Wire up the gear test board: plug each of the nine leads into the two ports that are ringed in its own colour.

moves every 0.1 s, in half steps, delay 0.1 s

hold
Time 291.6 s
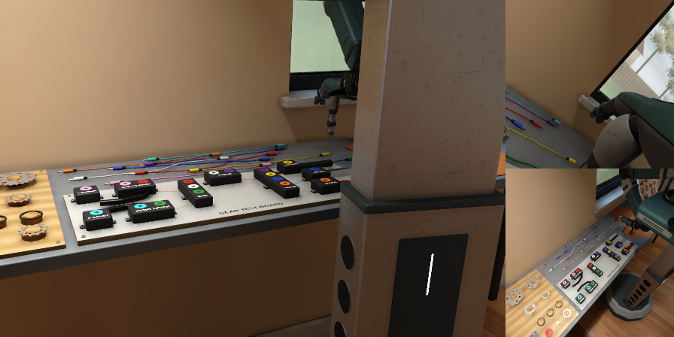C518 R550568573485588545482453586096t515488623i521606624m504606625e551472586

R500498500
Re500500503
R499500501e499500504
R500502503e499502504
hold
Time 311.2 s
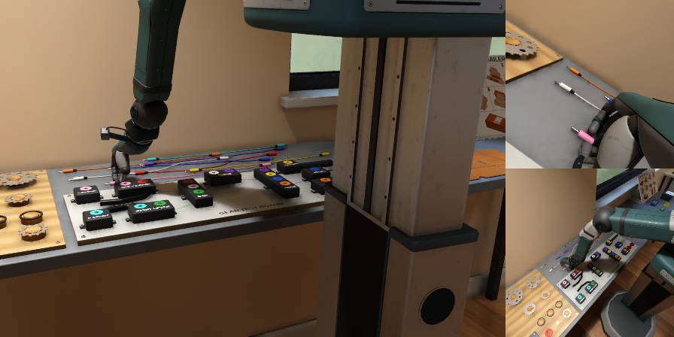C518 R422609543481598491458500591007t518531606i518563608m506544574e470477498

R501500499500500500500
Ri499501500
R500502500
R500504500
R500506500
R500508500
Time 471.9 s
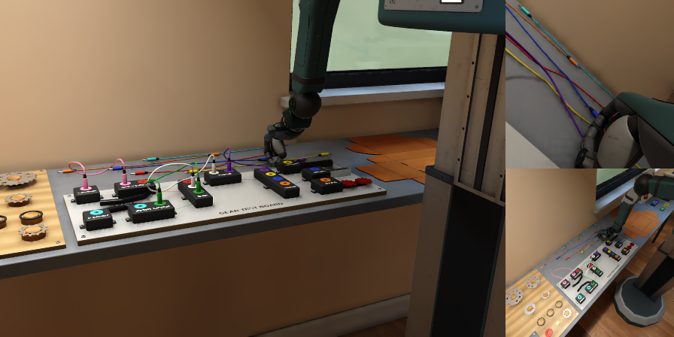C518 R518608587497600506457493590000t518539606i520550607m507544564e545473539

Rt499490501i498513501m499499509
Rm500500506
Rm500499503
Rm500500501
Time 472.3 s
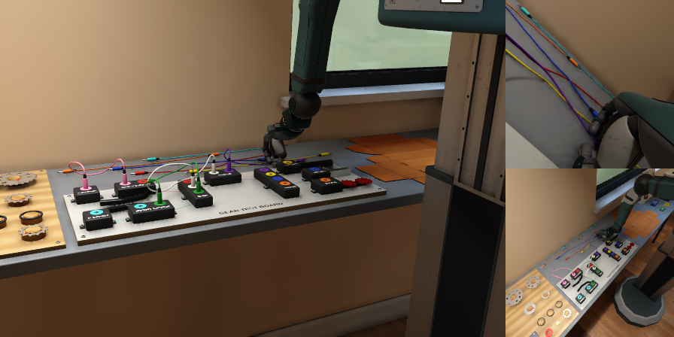C518 R518608587497600506458493590008t517530607i518563607m506543573e545473539

hold
Rm500501501
hold
hold
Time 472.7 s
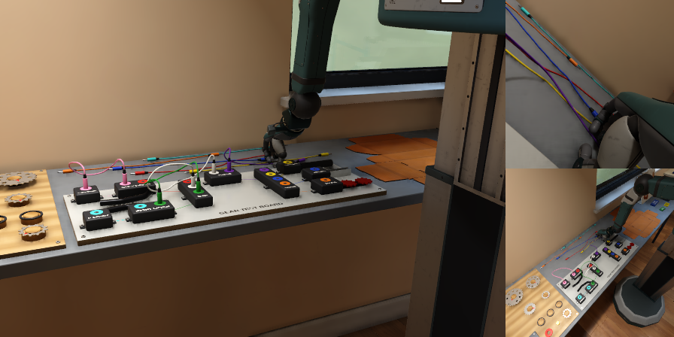C518 R518608587497600506458493590010t517529606i518564607m506543574e545473539

R500476500t500501500i500499500
R499450499t501505498i501496498m500500498
R495426493500498500500t500502499i500498499m500500499
R489414488501496501500t501505498i501495498m500500498
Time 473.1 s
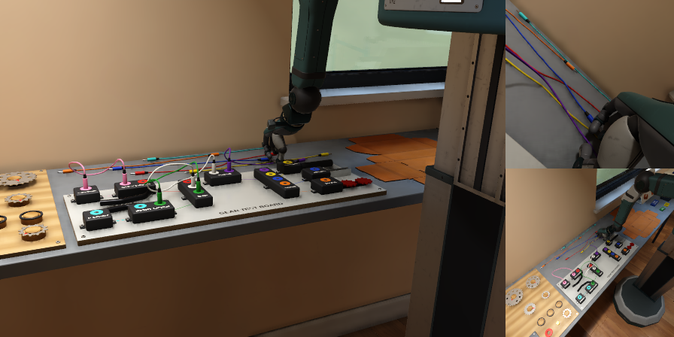C518 R518601587497600506457493590007t518531606i518563607m506544573e545463539

R483398483501496501500t500499501i500500501m500500501
R479390476501494501500t500502500i500497500m500500499
R466394462506490502500t499498502i499502502m500500502
R450408448507486504500t500498501
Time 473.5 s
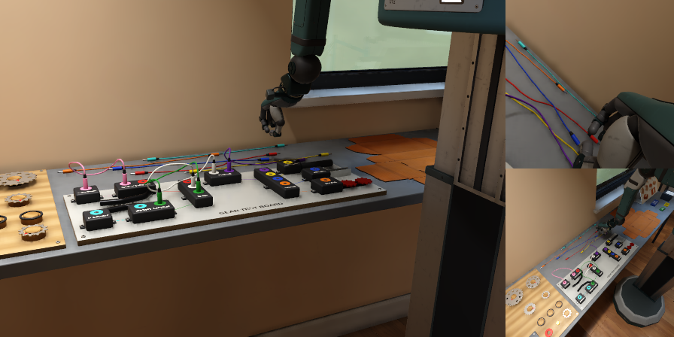C518 R514580583495600509454490588004t518533606i518561607m506543573e543442535

R433438430510480506500
R423464418512478508500i500501500
R418486414513476509500
R421498417512476511500
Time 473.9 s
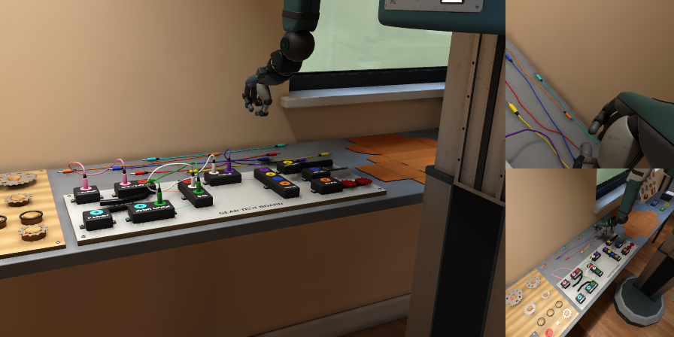C518 R501568569489598516443481580007t518531606i518563608m506543574e533435527

R432506426510478509500
R441506437507482507500
R453514450503486505500
R464518463502490504500
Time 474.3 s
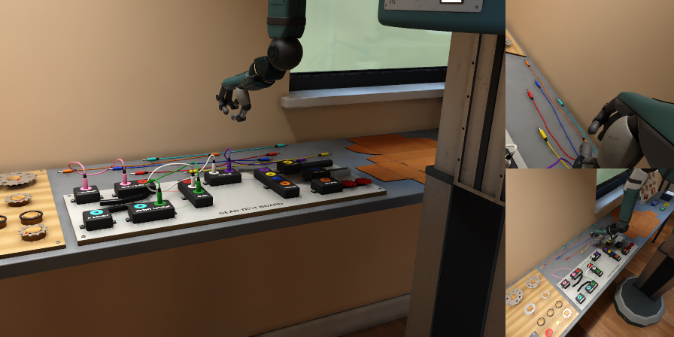C518 R487569555481596520433472569007t518531607i518563608m506543574e524439521

R479512479
hold
hold
hold
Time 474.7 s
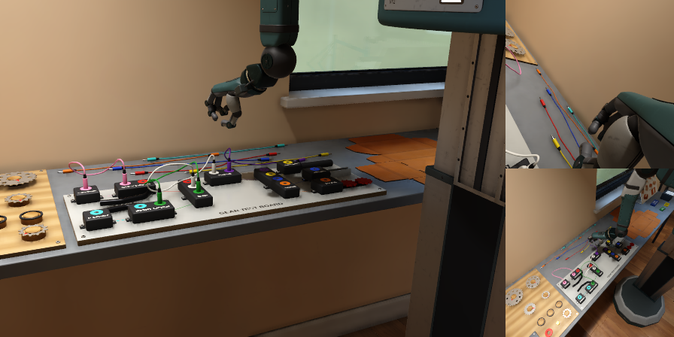C518 R484571551479596520431471567007t518531607i518563608m506543574e522441519

hold
hold
R499500499
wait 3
B497500500
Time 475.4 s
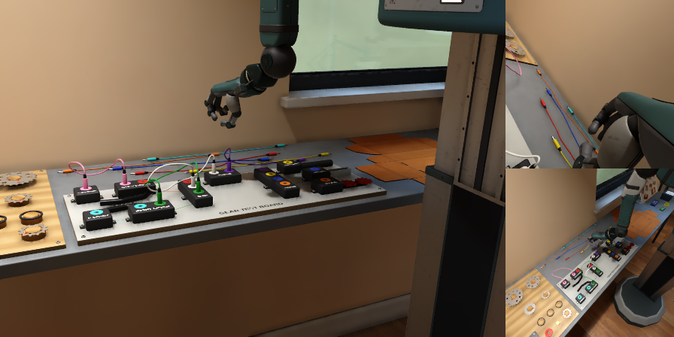C518 R484571551479596520431471567007t518531607i518563608m506543574e522441519

B487500500
B473500499
B460500497
B449500496
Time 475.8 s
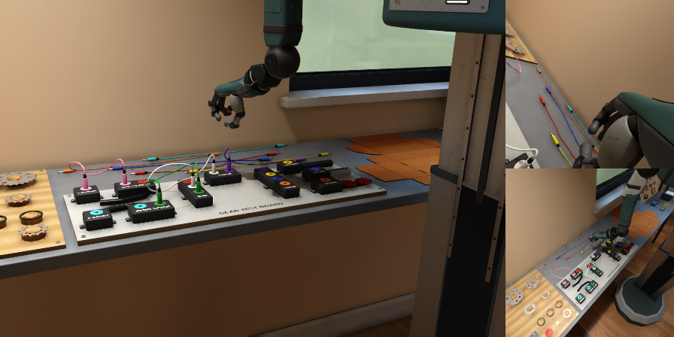C518 R490571553479596520431471566007t518531607i518563608m506543574e532441523

B441500496
B437500496
B437501496
B440501496
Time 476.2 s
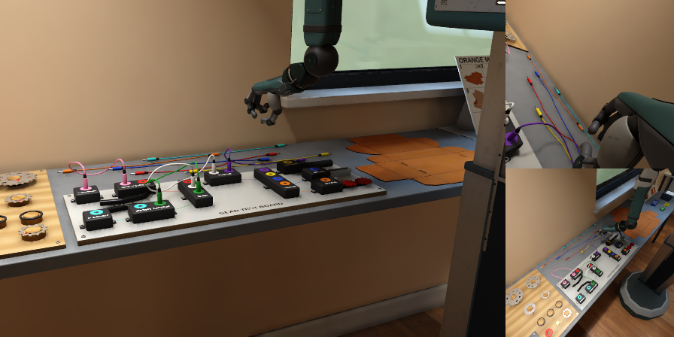C518 R514571564479596520432471567007t518531607i518563608m506543574e556441533

B446500498
B456500500
B468500499
B481500498
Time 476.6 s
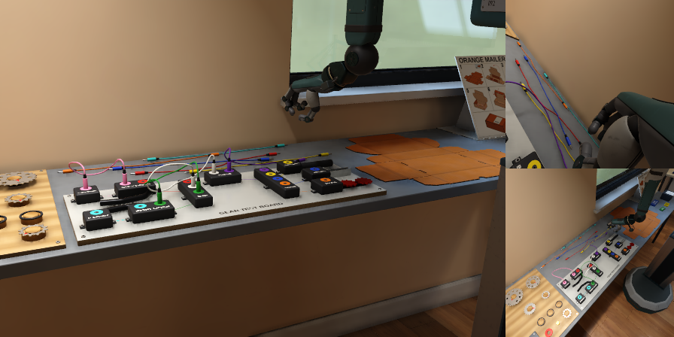C518 R535570572479596520432471568007t518531607i518563608m506543574e574441540

hold
hold
hold
hold
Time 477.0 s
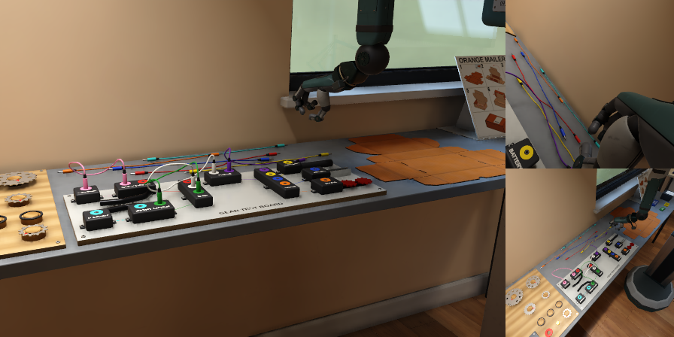C518 R538571573479596520433471568007t518531607i518563608m506543574e576441541

hold
hold
hold
hold
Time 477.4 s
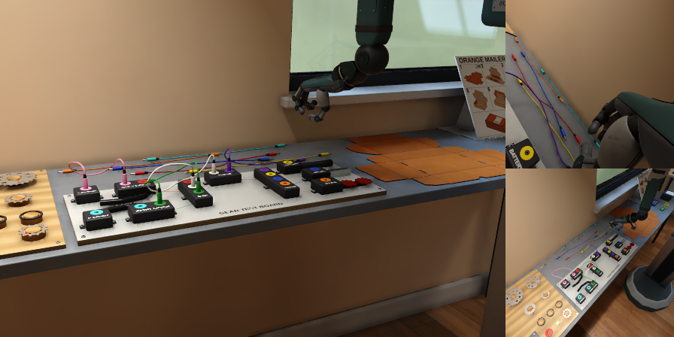C518 R538571573479596520433471568007t518531607i518563608m506543574e576441541

hold
R500516516498502496500
R499534531497502492500
R501552547494504489500
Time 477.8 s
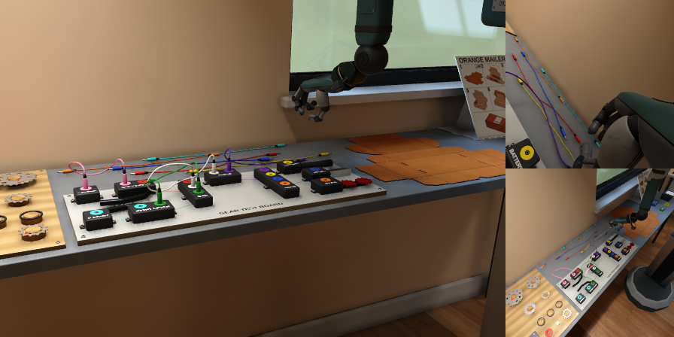C518 R538573575481596519432473568007t518531607i518563608m506543574e576443542

R501560557492504485500
R501566562490504484500
R501566562490502484500
R502560558492502488500
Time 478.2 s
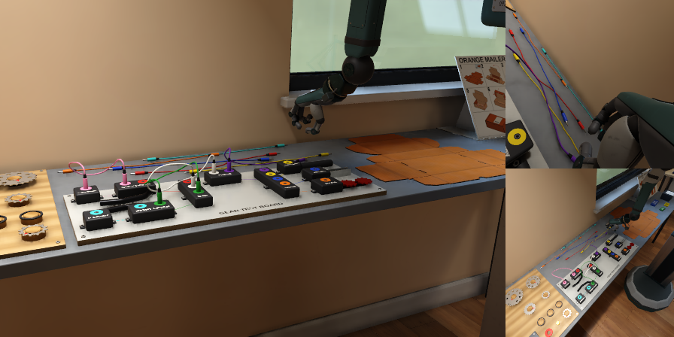C518 R538586587492599514432484571007t518531607i518563608m506543574e579454547

R502552552494502489500
R503542542495502493500
R502530534498502496500
R503516521
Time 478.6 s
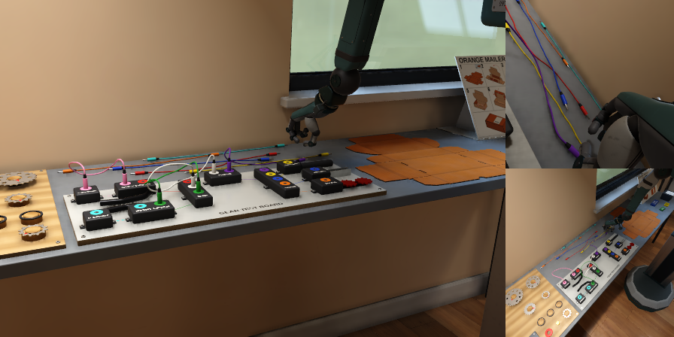C518 R538597597499600509432492573007t518531607i518563608m506543574e581464549

hold
R501500499500500500500
hold
R500502500
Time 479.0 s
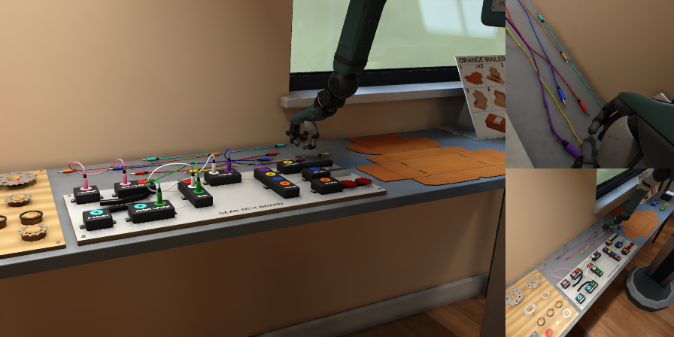C518 R539598598500600509432493573007t518531607i518563608m506543574e581465550

R499518501
R500536500
R500544500
R500540500
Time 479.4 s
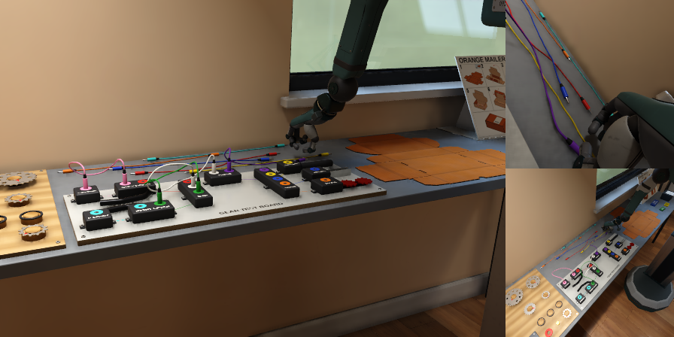C518 R539603599500600509432493573007t518531607i518563608m506543574e581472549

R500532500
R500522500t500505500i501495500
hold
R500504500i500495500
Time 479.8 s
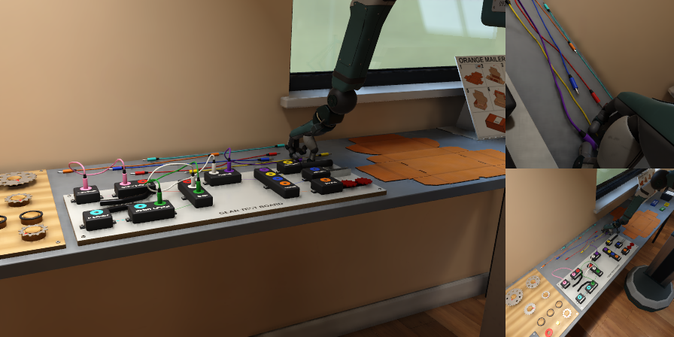C518 R538609599500600509432493573006t518532606i518562608m506543574e582477549

Ri500495500
Ri500495500
Rt500500499i500497498
Rt501508495i502491494m500500497
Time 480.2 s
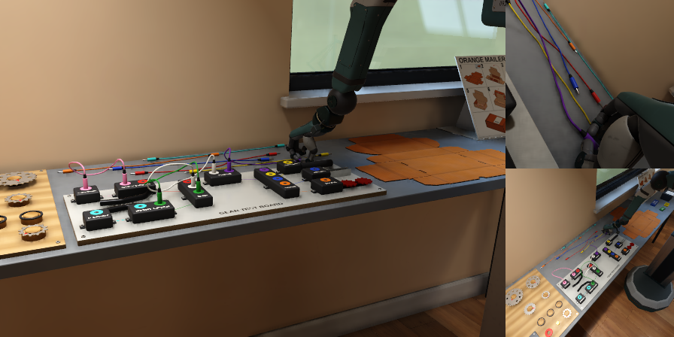C518 R538609599500600509432493573000t518535606i518556608m506543574e582477549

Rt502515491i503486490
R501500499t502516490i503485490m500500497
R500492500t502517490i503483489m500500497
R500486500i503483489m500500497
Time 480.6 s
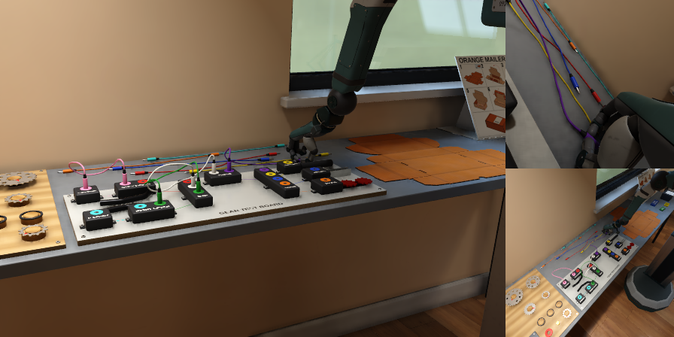C518 R539609598500600509432493573000t518537604i519555607m506543571e582476549

R500482500m500500497
R499476499m500500497
R497462497
R497446495499502501500m500500497
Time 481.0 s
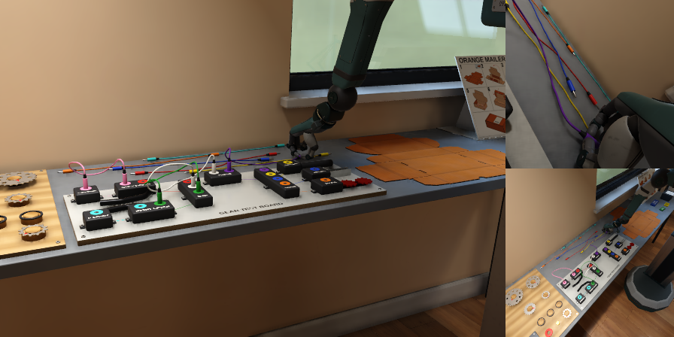C518 R538605599500600509432493573000t517537605i519555607m506544568e582473549

R492426491499504504500
R488412484499506510500m500500497
R481402476500508516500
R474400463499512523500
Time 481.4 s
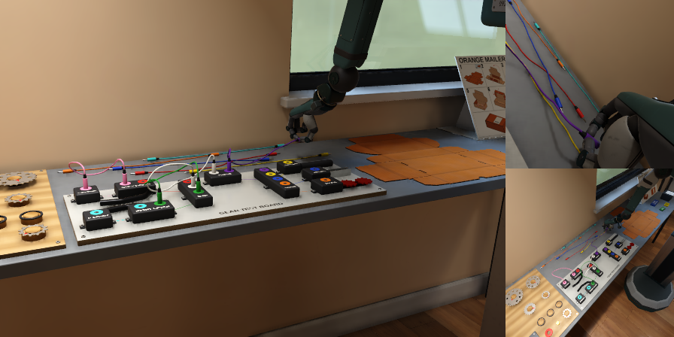C518 R537591596496599509434490575000t517538605i519555607m506544565e580459549

R463416448494518534500m500501499
R452438436492522546500
R449466431489522552500
R449488431486520555500
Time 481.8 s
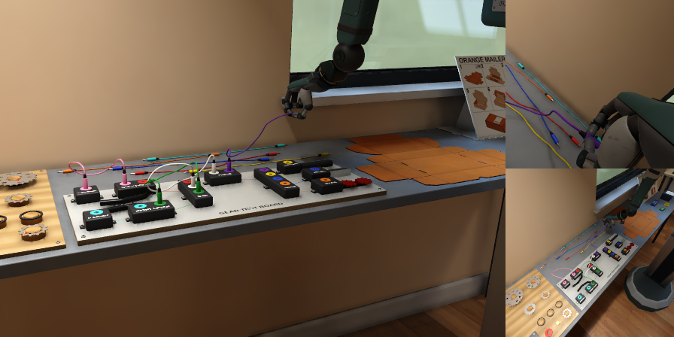C518 R527572585469595508450477584000t517538605i519555607m506544563e576444542

R449500431484518558500
R449506431481516558500
R449514431479512557500
R450522432478506552500
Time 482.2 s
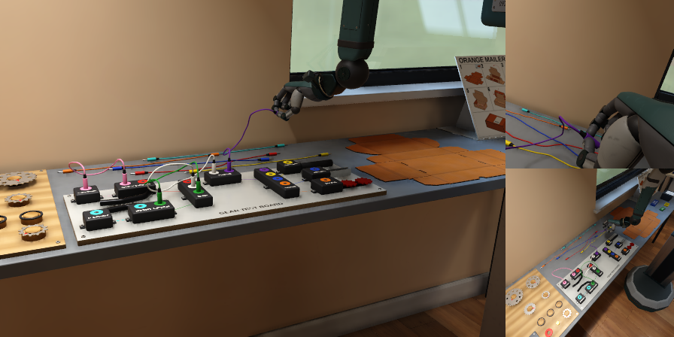C518 R516571571435576503472473592000t517538605i519555607m506544563e568455536

R457538443481502542500
R466552457488500529500
R480554471493498517500
R488544484496498507500
